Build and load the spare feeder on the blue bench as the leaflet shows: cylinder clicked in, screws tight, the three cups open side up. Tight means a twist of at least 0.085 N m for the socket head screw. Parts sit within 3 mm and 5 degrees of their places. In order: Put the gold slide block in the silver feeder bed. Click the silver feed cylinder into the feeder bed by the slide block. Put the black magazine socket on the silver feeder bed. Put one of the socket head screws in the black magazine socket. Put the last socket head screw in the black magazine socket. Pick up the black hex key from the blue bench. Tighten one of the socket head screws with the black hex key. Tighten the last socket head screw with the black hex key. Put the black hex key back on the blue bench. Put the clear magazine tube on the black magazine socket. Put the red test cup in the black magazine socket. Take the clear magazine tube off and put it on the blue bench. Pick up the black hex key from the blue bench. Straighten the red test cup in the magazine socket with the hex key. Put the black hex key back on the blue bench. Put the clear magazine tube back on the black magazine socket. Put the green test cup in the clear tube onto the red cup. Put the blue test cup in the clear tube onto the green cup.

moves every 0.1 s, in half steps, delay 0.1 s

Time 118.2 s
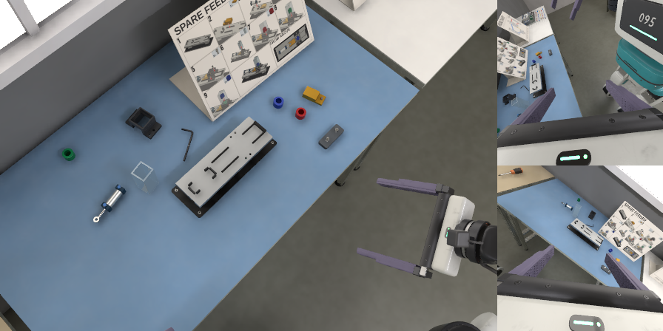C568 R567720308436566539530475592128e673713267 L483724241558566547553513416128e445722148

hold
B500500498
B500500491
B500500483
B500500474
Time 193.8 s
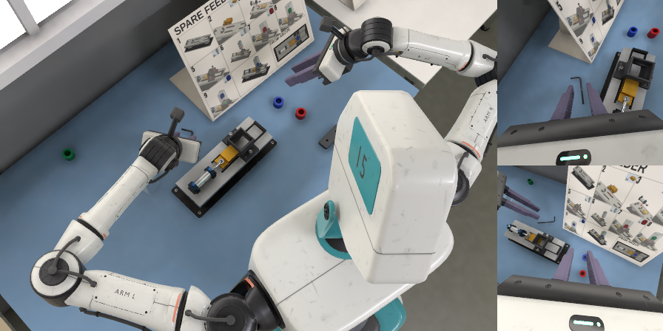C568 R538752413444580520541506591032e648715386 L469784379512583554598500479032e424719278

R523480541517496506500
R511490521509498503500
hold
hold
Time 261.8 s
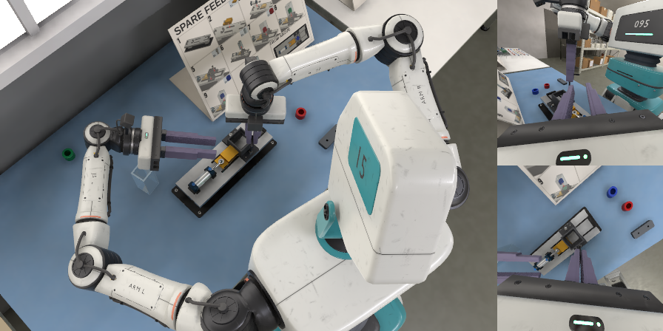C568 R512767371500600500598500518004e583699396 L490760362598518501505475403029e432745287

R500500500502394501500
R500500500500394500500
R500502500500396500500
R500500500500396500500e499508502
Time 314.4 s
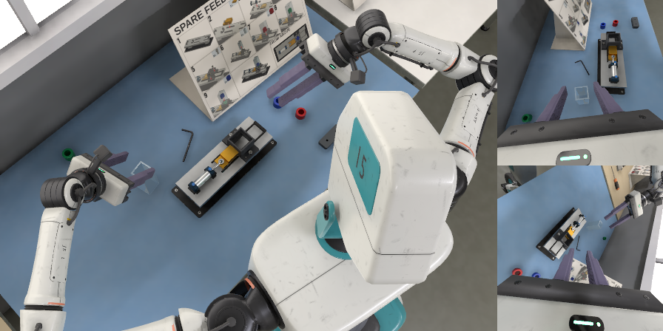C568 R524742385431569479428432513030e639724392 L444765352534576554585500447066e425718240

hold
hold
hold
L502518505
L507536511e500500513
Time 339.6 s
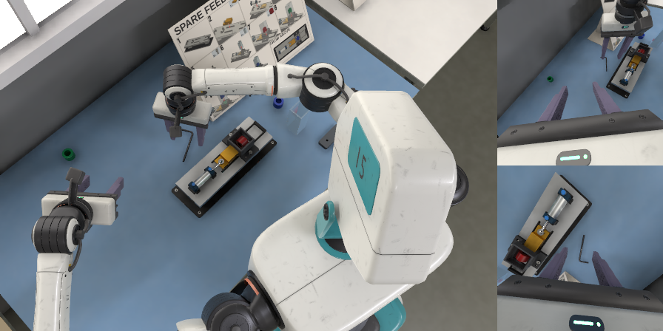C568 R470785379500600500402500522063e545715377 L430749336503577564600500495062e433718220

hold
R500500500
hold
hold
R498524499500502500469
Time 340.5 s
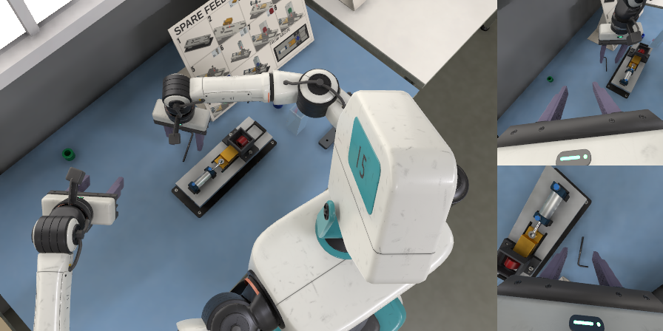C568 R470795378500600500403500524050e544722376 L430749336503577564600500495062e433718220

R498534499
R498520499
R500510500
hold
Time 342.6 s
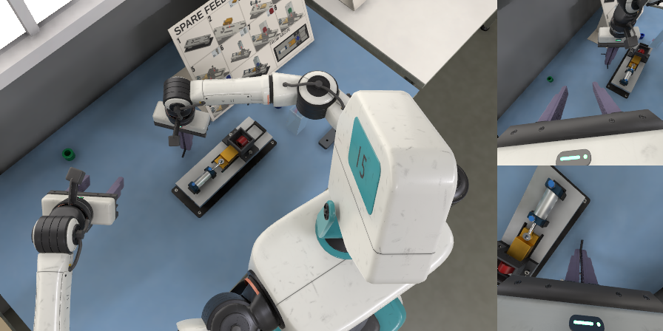C568 R469791378499600500403499524005e545718376 L430749336503577564600500495062e433718220

R500464500
R500484500
hold
hold
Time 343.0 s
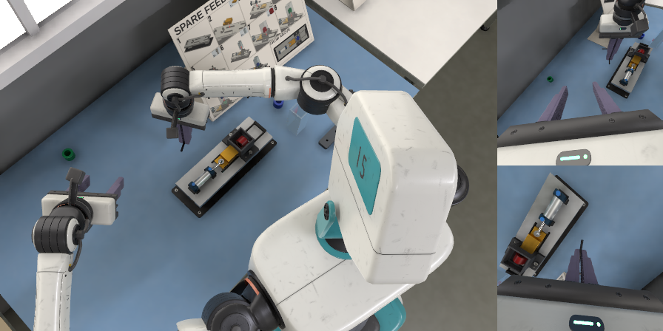C568 R469785378500600500403500524005e545716376 L430749336503577564600500495062e433718220

R501494496504492500500 L500500500500500500466
R502486490508484501500
R503478486513478505500
R504474482515472506500
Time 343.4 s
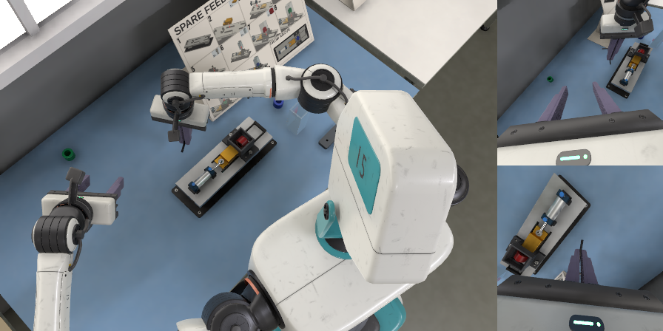C568 R469783377498600504401498516005e546713377 L430749336503577564600500495062e433718220

R505472481516470504500
R503472480516470504500
R501470479515470506500
R503470480515470506500
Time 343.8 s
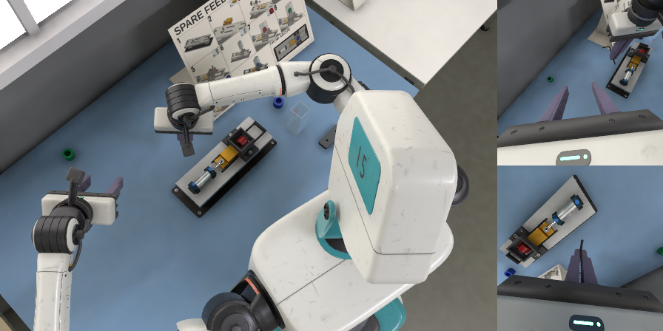C568 R470776373492598516401493492005e549707380 L430749336503577564600500495037e433718220

R503470480516468504500
R501470479516468504500
R501470479516470504500
R501470479515470506500
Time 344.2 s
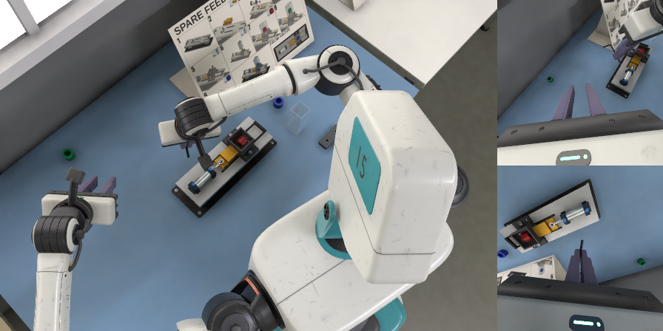C568 R471770368483595525406492468005e552701380 L430749336503577564600500495028e433718220

R502472477515470506500
R504470478518470504500
R501470479518470504500
R502470477516470504500 L502498501498500499500
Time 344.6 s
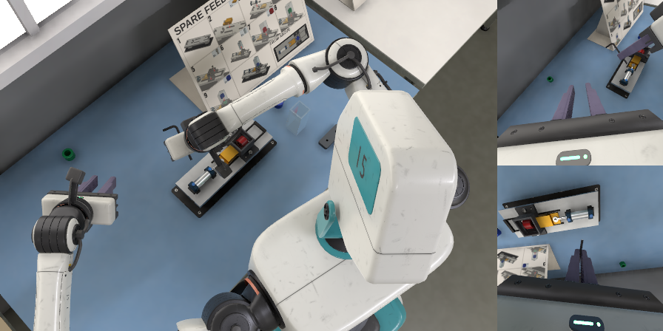C568 R471763363472591532416494445005e555696381 L430749336503577564600500495028e433718220

R502470477515470506500 L509492503496504494500
R502470477515470506500 L518482504492508488500
R500468477516468504500 L528474506485512482500
R500470477518468504500 L536468507481516476500
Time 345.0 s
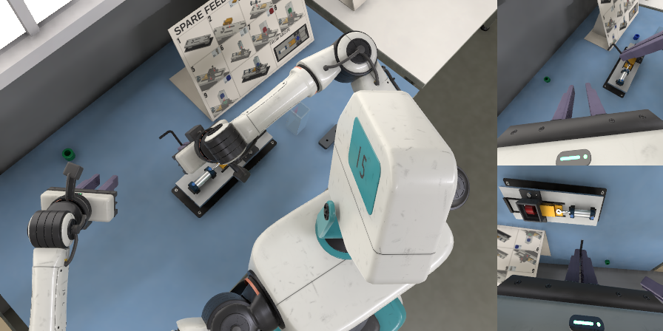C568 R472756358461585535432498427005e558691381 L432746336511579560599493491028e430716226

R502470477517470506500 L540466506480518473500
R503470475515470506500 L540464506480518473500
R501470475516470504500 L540462508479516475500e486464561
R501470475518470504500 L538462508481516476500e489466564
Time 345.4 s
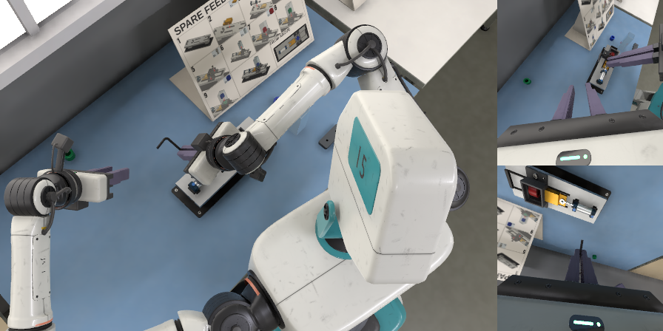C568 R472749353449579534451506413005e561687381 L441738338535583544594471481028e425709240

R501468475517470506500 L537462505482516474500e492474563
R501468475515468506500 L538462506480516473500
R501470475516468504500 L538460508480516473500
R503472475515472506500 L538462508482518474500
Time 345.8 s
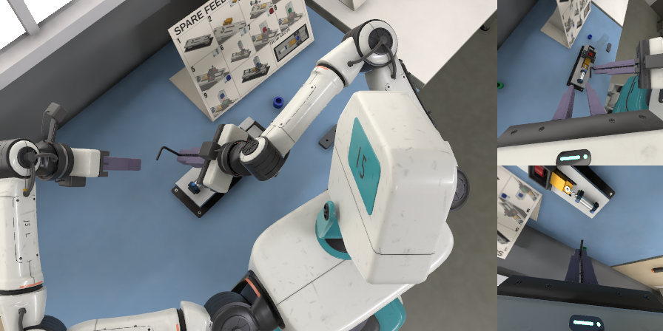C568 R472742347438572530473517405005e565684382 L450730339555579526583450476028e424703254

R501476479511476504500 L540468506481516476500
R501484485509482503500e513486499 L545478506482514479500
R500492494e507490498 L549508505490510486500
R501498498 L549536505
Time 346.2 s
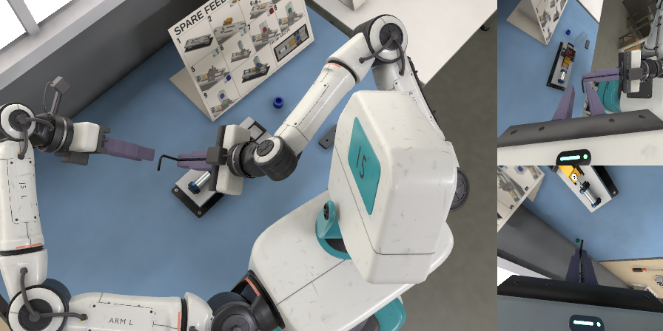C568 R473738343431568526488524404005e568681382 L459724341571570509570433474028e424702265

L544542503
R500500500 L535534504
L520518503
hold
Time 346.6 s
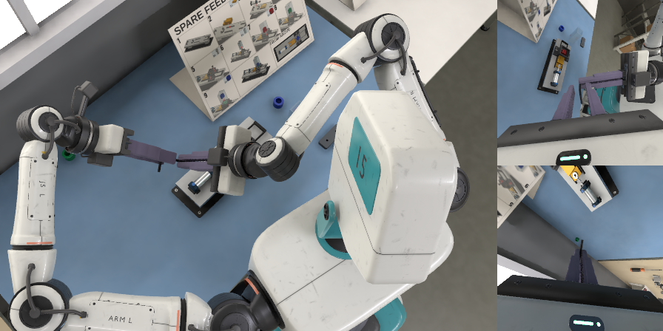C568 R473737343431568526488524404005e568681382 L468732342571570508569432474028e424705264

hold
hold
L500500500500500500472
hold
hold
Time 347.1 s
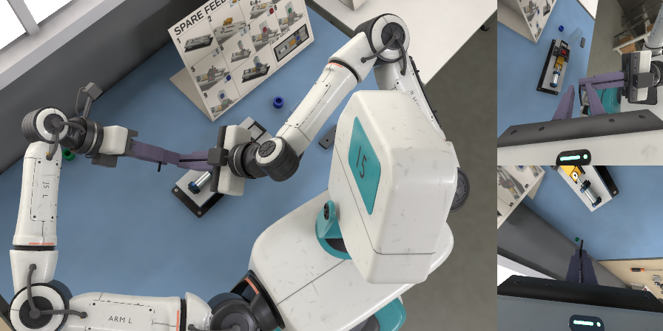C568 R473738343431568526488524404005e568681382 L468732342571569508569432474028e424705264

hold
hold
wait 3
R500500500500500500525
hold
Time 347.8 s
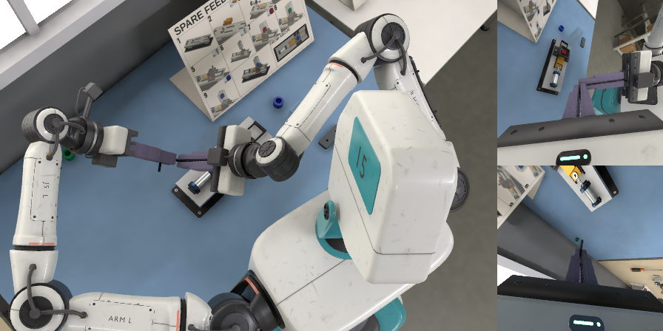C568 R473738343431568526488524404005e568681382 L468732342571570508569432474004e424705264

hold
hold
hold
hold
R511496498
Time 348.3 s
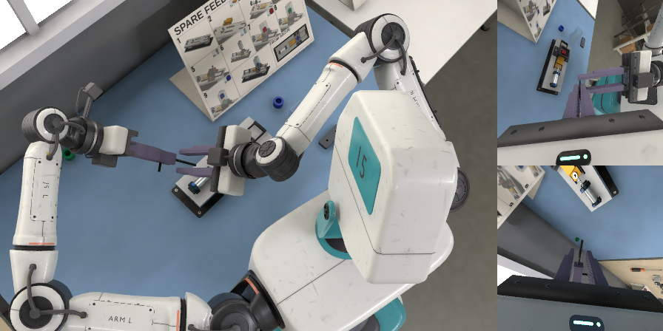C568 R473738343431568526488524404030e568681382 L468732342571570508569432474004e424705264

R535488492
R558490492498502499500 L492502504499498502500
R574502496494508498500 L482504508502498505500
R567514503489514496500 L497518520504498512500
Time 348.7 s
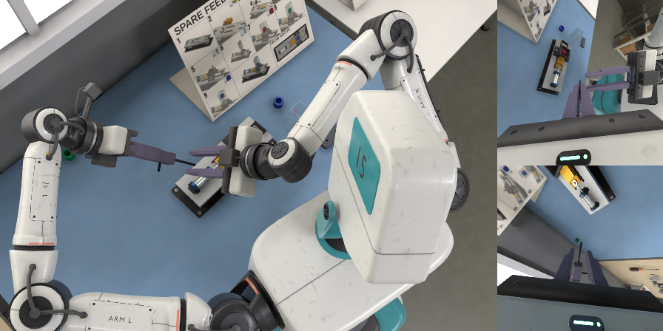C568 R482736341431568526487523404030e574679384 L467732342571570509570433475004e424705264

R545520510481522495500 L531538533506496524500
R532522516477526494500 L553552541510496531500e505482515
R528522517477528494500 L561554542512494532500
R526522516477528494500 L563554543510494529500
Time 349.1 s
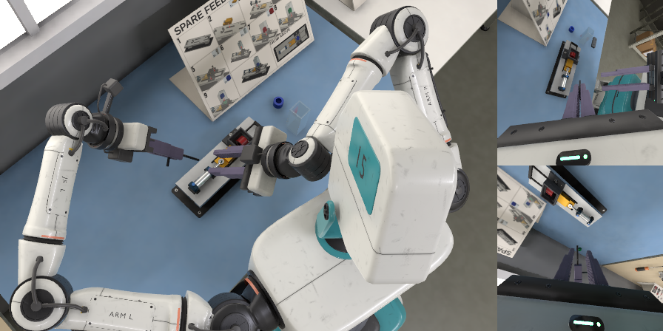C568 R492740344438574526471510405030e578681387 L474741350556582515582449473004e425701268

R525522518477526494500 L561554542510494529500
R527520519477526494500 L558550541510494529500
R528520517476528495500 L553546537509496527500
R527520514476528495500 L544540531509496521500
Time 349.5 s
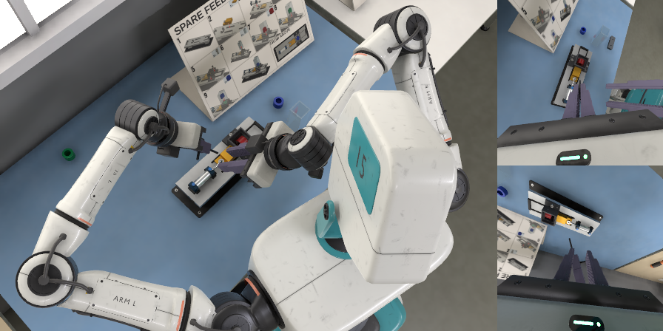C568 R498745348447581524452495413030e581685390 L487753359535591523592471474004e428697280

R527522514477526494500 L532534523507496515500e518480537
R525520513477526494500 L520526514504498508500e514486525
R527520514477526494500 L510514508501500503500
R525520513477526494500 L501506503
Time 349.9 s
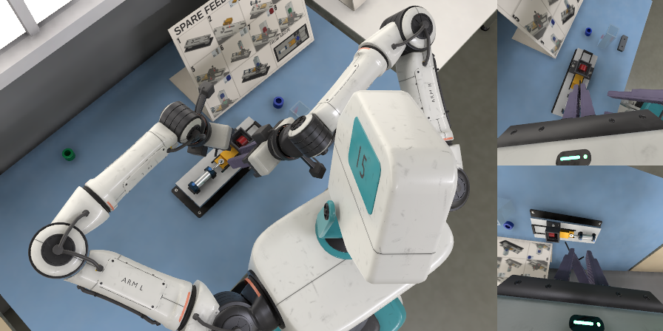C568 R504750351456588519434482427030e586690394 L494760364526593527595481475004e431694286

R525520513477528494500 L500502500
R527520514479528494500 L500502500
R527520514479526494500
R525520513476526495500e534518511
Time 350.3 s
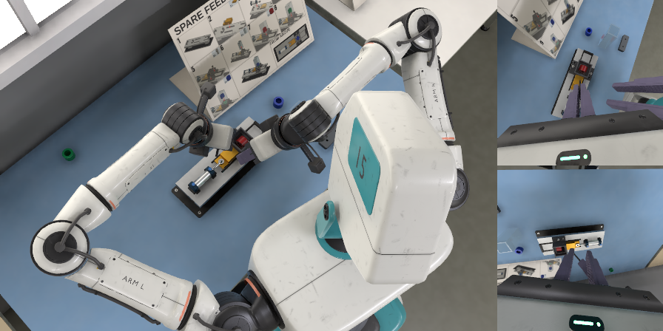C568 R510754354463592512420475446030e592694396 L494760364526593527595481475004e431694286

R525520513476526495500
R527518514477526494500
R525518513477528494500
R523518513477528494500
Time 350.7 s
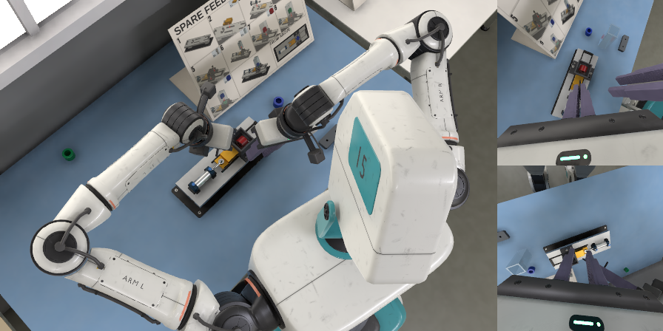C568 R516758357468595501410470469030e600699399 L494760364526593527595481475004e431694286

R526518512479526494500
R526520512479526494500
R525518513476526495500
R525518513476526495500
